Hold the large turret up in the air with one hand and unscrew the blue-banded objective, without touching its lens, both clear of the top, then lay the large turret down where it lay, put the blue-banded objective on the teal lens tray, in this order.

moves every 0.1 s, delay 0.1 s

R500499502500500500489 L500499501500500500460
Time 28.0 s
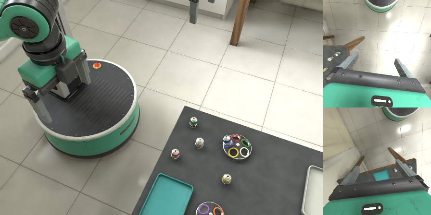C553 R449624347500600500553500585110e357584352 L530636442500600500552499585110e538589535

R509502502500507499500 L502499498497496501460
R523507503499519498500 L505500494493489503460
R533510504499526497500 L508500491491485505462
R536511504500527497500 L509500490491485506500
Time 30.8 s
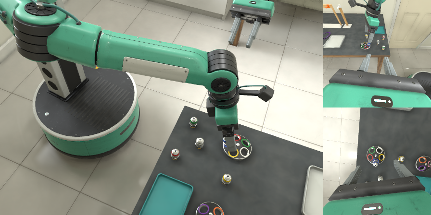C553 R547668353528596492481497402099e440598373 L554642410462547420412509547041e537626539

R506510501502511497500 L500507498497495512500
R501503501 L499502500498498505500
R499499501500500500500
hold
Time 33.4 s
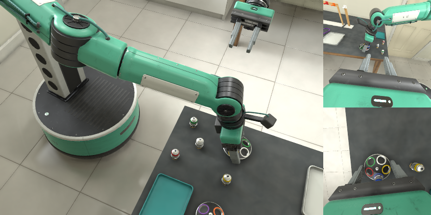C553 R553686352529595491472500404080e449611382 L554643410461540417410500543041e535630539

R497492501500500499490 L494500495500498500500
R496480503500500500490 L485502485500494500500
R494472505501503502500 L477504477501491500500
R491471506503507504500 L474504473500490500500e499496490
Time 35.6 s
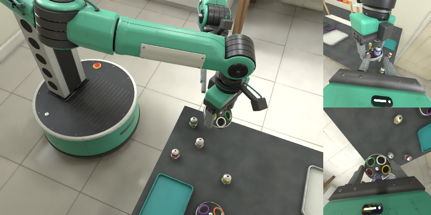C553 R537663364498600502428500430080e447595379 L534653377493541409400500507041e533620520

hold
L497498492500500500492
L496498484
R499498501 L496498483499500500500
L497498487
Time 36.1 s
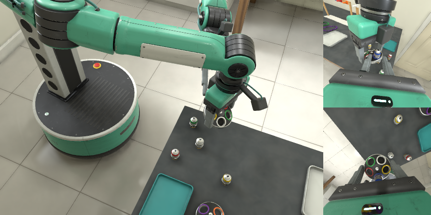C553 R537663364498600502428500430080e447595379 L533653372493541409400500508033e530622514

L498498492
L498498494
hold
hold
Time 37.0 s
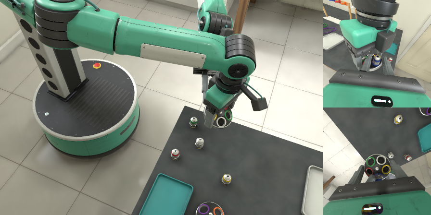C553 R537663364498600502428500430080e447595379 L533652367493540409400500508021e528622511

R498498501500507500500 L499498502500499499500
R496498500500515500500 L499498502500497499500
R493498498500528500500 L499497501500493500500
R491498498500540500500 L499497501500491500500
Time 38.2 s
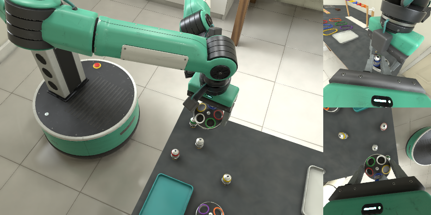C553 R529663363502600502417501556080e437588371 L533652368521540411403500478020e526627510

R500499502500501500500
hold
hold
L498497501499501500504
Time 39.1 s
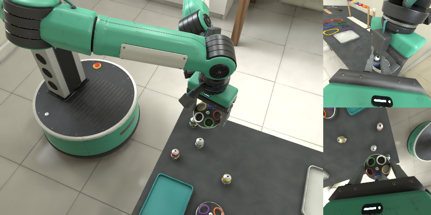C553 R529663363502600502419501558080e437588371 L534652368521540411403500477020e526627510

R501499501500489500500 L498498501500502500500
R504498499500475499500 L499500502500506501500
R507497498500461499500 L499500502500509500500
R509498499500455500500 L499499502500510500500
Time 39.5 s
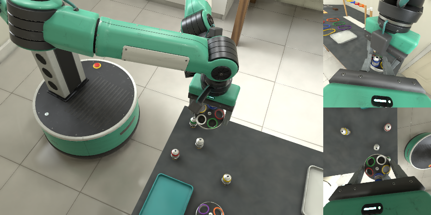C553 R531663363502600503403501525080e439591373 L533652367513540410401500485032e528623510

R509499501499453500500 L498499502500511500500
R508498503499454500500 L500498502499510500500e503472496
R508497504499456500500 L500498502499509500500
R507498505500461500500 L498498502500508500500
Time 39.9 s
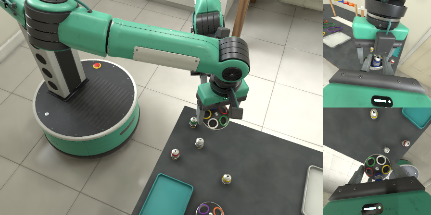C553 R536663363499600503410500456080e445595378 L533652367499540408400500501032e529613510

R504497505500468500500 L497497503500507500500
R502498504500481500500 L497500503500504500500
L498499502
R498498501500499499500
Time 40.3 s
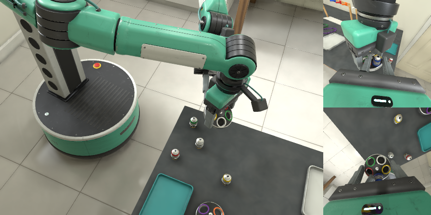C553 R537663364497600503428500431080e447596380 L533652368493540409400500508032e529618510

R498498501
R499498501500500500500
hold
hold
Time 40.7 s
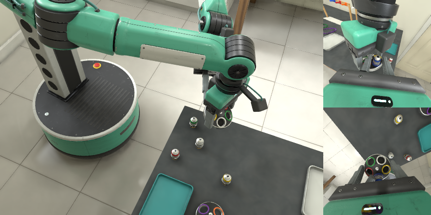C553 R537663364498600503428500430080e447596380 L533652368493540409400500507032e529618510

R497498501500507500500 L498498502500499500483
R496497500500515500500 L498498501500497500500
R494497498500523500500 L498497501500495500500
R493498499500529500500 L499498502500493500500
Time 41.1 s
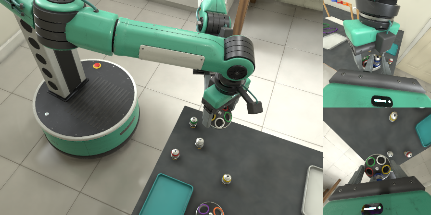C553 R536663363498600503415500447080e445595378 L533652367497540408400500503020e529612510

R492498499500534500500e495496496 L498498502500493500500
R491497500500539500500 L497498502500492500500
R490498501500543500500 L498499502500490500500
R490499503500545500500 L498500502500490501500
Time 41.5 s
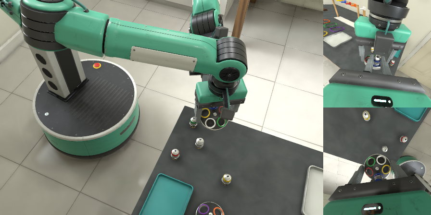C553 R533663362501600503400500504080e440592374 L533652368509540409401501490020e529616510

R491498504500544500500 L498499501500491501500
R492498504500538499500 L498499501500492500500
R494498504500529499500 L498499501499494500500
R497498503501515500500 L499499501499497501500
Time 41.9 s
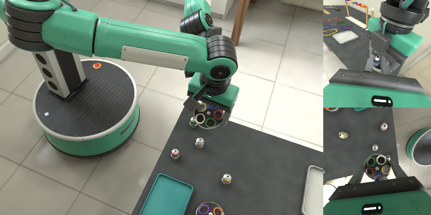C553 R529663363503600502418501557080e436589371 L533652368521540411402501478020e527625510

L499499502500499501500
hold
hold
L498498501500500500504
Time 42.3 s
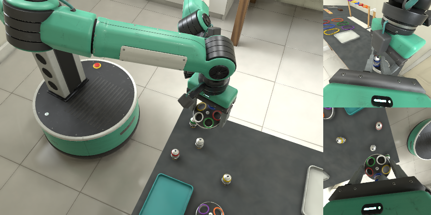C553 R529663364502600503420500560080e436589371 L534652368521540411403500477020e527626510

L498497501
hold
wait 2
L498497502
L498496502
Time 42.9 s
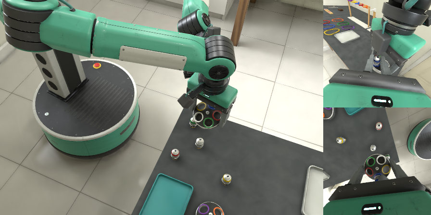C553 R529663364502600503420500560080e436589371 L533652368522540411403501476020e527626510

hold
R499499501
hold
hold
R501499500499494500500 L499499501499502501512
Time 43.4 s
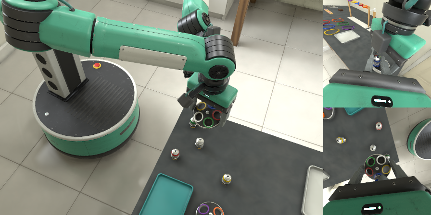C553 R529663364503600503420500560080e436589371 L533651368522541411403501476020e527625510

R503499500499485500500 L499500501499504501500e502491500
R505499500500472499500 L498501502500507500500
R506498498500461499500 L499501503500509500500
R508498499499455500500 L499499502500510500500
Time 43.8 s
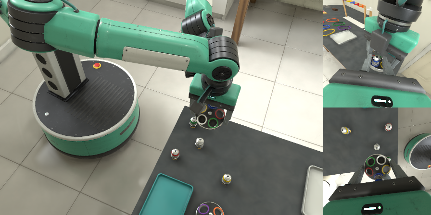C553 R531663362502600504403501523080e439592372 L533652367513540409401500486032e528620510

R509498501499455500500 L498499502500510500500
R507498503499460500500 L498498502500509500500e500461491
R505498504500466500500e513505513 L501498502500506500500
R505498503500469500500 L500498502500505500500e499503498
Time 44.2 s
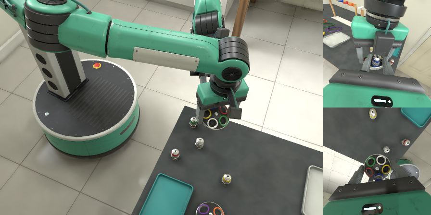C553 R535663363499600504408500462080e444594377 L534652367501540408400500499032e529605508

R505497504499470500500 L495498503500506500500e500527504
R504499505499473500500 L495501504500507500500e499537504
R502497504500484499500 L499498503e498525502
hold
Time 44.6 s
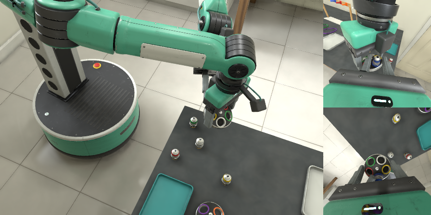C553 R537663364498600502428500431080e447595379 L533652368493540409400500508032e529614510

R498498500500500500500
hold
hold
R498498501500506500500 L499498502500499500483
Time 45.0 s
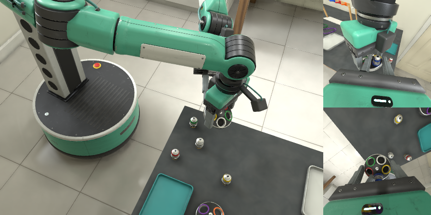C553 R537663364498600503428500431080e447595380 L533652368493540409400500508032e529614510

R496497500500514500500 L498498501500497500500
R495497499500518500500 L497497500500496500500
R495497499500520500500 L498497501500495500500
R495498500500521500500 L500498502500495500500
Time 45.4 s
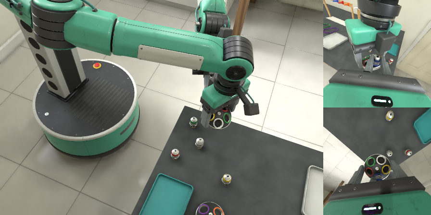C553 R536663363499600503413500451080e445594378 L533652367498540408400500502020e529604508

R494498500500522500500 L498498502500496500500
R493498501500528500500 L495499501500495500500
R491497501500536500500 L496498502500491500500e454432455
R490496502501541499500 L497497502501490499500e472468474
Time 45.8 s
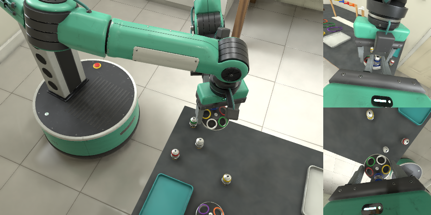C553 R533663362500600503400500493080e441593375 L533652368506540408400499493020e516577494

R490498503500545499500 L498499501501490500500e489494489
R493500504500540500500 L500501502500491501500e496502495
R495498505500533500500 L500500502500493501500e500505498
R495498503500521499500 L498499501500495501500e505509502
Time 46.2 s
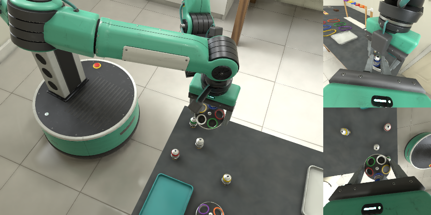C553 R530663363502600502414500551080e437590372 L533652368519540410402500480021e512573491

Le512515508
R499498501500502499500 L498499501e500504498
R501498502 L500499502e501505499
Le511514508
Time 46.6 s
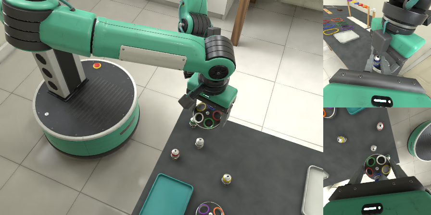C553 R529663363503600502419501558080e436589371 L533652368520540411403500478021e514575492

Le498502497
Le498502497
R498497501 Le509513505
L498499501e498502497
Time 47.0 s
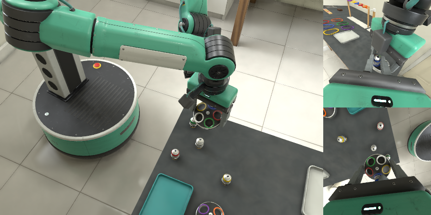C553 R529663363503600502419501558080e436589371 L533652368520540411403500478021e515576493

R500498502 Le499503498
Le510514507
Le498502497
Le499503497
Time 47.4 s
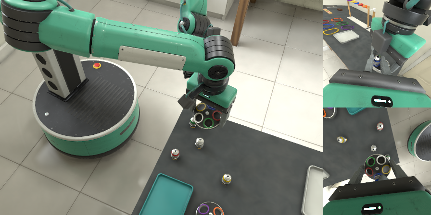C553 R529663364503600502419501558080e436589371 L533653368520540411403499478021e514575492

Le509514505
Le497502496
Le498502497
Le509513506
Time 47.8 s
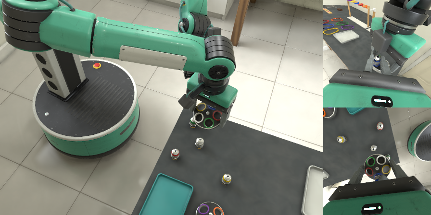C553 R529663363503600502419501558080e436589371 L533652368520540411403500478021e515575493

Le498502497
Le499503498
Le509514506
Le498502497
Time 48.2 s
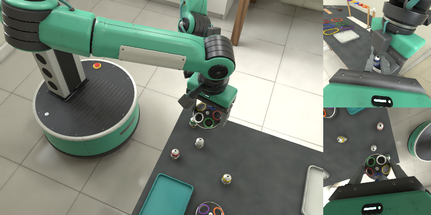C553 R529663363503600502418501558080e436589371 L533652368520540411403500478021e516577494

Le499503497
Le492497492
Le498503497
Le510514506
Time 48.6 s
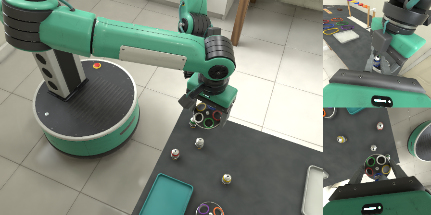C553 R529663363503600502419501558080e436589371 L533652368520540411403500478021e514575492

Le499503497
Le499503498
hold
hold
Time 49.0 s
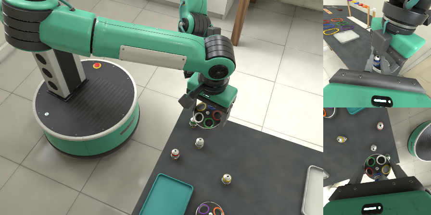C553 R529663363503600502419501558080e436589371 L533652368520540411403500478021e515576493

R500497502500499500500 L499498501500501500512
R501497501500495500500 L499498501
R502498500500488500500 L500498501500503500500
R504498499500474500500 L499499501500506500500
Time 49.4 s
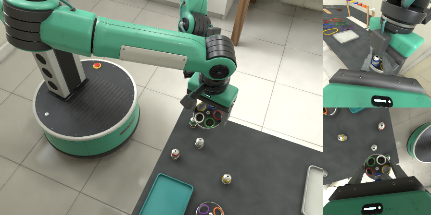C553 R530663363503600503413501550080e437590371 L533652367518541410402500480033e516577493

R507498499500462500500 L499499502499508500500
R508499499499456500500 L499499502499510500500
R508499501499453500500 L500499502500511500500
R508498503499453500500 L499499502500511500500
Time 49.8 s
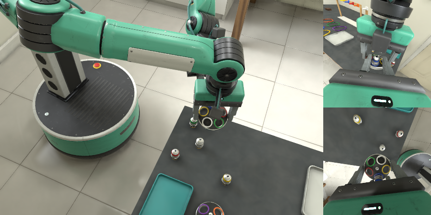C553 R534663362500600504401500487080e442593375 L532653367505541409400500494033e524588501

R508498505500454500500 L499499502500510500500
R506498504500461500500 L499499502500508500500
R504498504499470500500 L499498502499506500500
R502498504499483499500 L498498501499504500500
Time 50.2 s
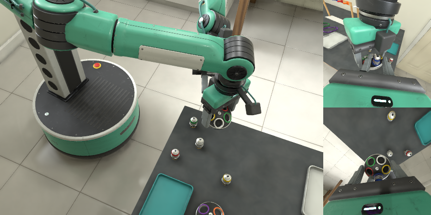C553 R537663364498600502425500434080e447596379 L532653368494541409400500507033e528601506

hold
R498497501500500500500
hold
R499498501500501500500 L499499502500500500483
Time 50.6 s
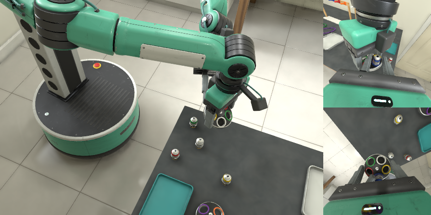C553 R537663364498600502428500430080e447595379 L532653368492541409400500508033e528603507

R498498500500507500500 L499498502500499500500
R496498500500515500500 L499498501500497500500
R493498498500528500500 L497497500500494500500
R491498498500540500500 L498496501500491500500
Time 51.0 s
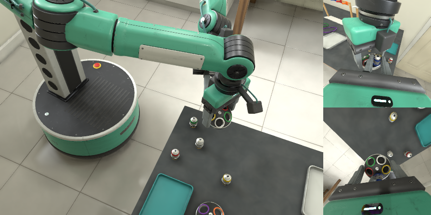C553 R536663363498600503413500450080e445595378 L533653368497541409400500503022e528597505

R490498499500545500500 L498496501499490500500
R490498501500545500500e492495494 L498496500499490500500
R490499502500546500500e492493494 L499497500500490500500
R491499504500544500500e493495495 L499497501500490500500
